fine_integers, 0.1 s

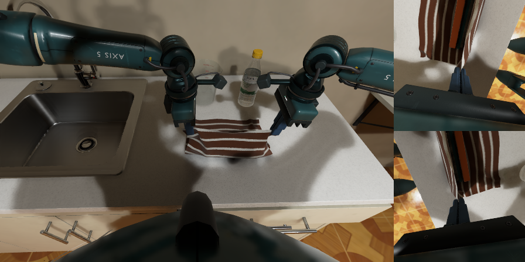R 448 -212 1032, 4 11 -99, 100 0 4, 2. L 450 19 1029, 4 -10 -99, -100 0 -4, 2. Base. Head 0 48. Camera 108 0 1402, 67 0 -74, 0 -100 0
44759,-21167,103202,-21858,-21849,-1671,162,45048,1901,102926,21791,-21939,1493,177,0,0,0,16,8375

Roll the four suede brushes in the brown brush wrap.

44759,-21164,103205,-21855,-21844,-1663,273,45051,1906,102934,21790,-21932,1485,288,22,22,0,20,8358
